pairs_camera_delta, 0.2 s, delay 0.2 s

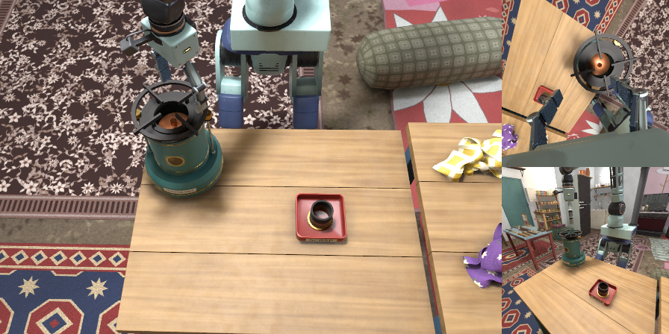R -148 -166 991, 2 52 86, -69 -62 39, 108. Base. Camera 1134, -3 -52 -86

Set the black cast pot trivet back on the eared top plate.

position x=+18 y=-56 z=-20 rotation rx=+0.4 ry=+0.3 rz=+0.2 grip=+13 | base forward=+0 left=+0 turn_left=+0.0
